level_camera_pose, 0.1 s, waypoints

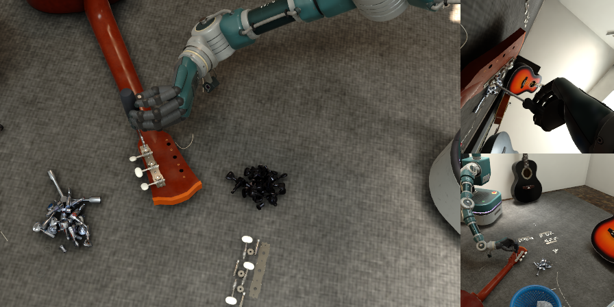R -100 859 519, -92 9 -39, 37 -18 -91, 18, tips 4 28 123, 21 61 125, 4 63 126, -12 64 123, -28 60 109. Camera 1004, 7 88 46, 100 -8 0
R475715380408509461537482409018t500500500i500500500m500500500r500500500l500500500

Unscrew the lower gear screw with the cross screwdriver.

R475713380408509462536482409004t505523493i499490497m500492497r500496499
